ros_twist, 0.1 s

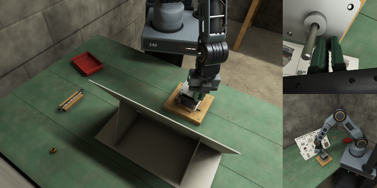R 443 151 912, 1 0 -100, -13 99 0, 9. Base. Camera 967 16 1465, -66 -10 -74, -16 99 1

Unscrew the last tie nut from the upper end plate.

twist: {linear: {x: 0.000, y: 0.001, z: 0.000}, angular: {x: -0.08, y: 0.00, z: 2.10}}
gripper: {position: 0.000}
cmd_vel: {linear: {x: 0.000, y: 0.000}, angular: {z: 0.00}}
